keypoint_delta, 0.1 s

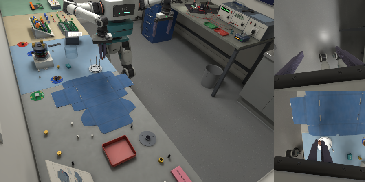R -154 801 1193, 0 100 0, -94 0 -35, 12. L 276 713 1468, 0 100 0, -86 0 -51, 128. Base. Camera 948, 8 68 73, 99 -11 0

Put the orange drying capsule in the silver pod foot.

R500500500489500495512500504 L500500499501501501501501501 B468500500
